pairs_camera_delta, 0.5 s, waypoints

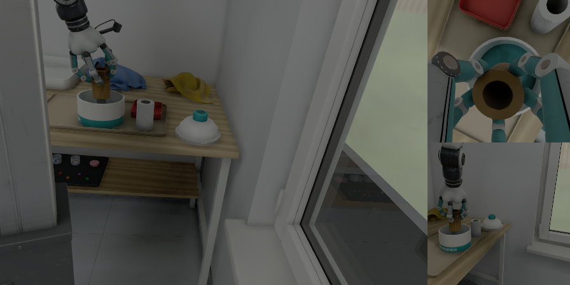R -351 -212 968, 13 71 69, -42 67 -61, 52, tips 0 -33 147, 31 -10 146, 20 28 146, -21 28 146, -30 -9 146. Base. Camera 454, 15 -88 -44

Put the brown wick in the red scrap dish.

position x=+28 y=-55 z=-5 rotation rx=-0.3 ry=+1.7 rz=+0.6 grip=-15 thumb thumb_x=+0 thumb_y=+9 thumb_z=-4 index index_x=-10 index_y=+3 index_z=-4 middle middle_x=-8 middle_y=-10 middle_z=-5 ring ring_x=+8 ring_y=-10 ring_z=-4 little little_x=+10 little_y=+3 little_z=-4
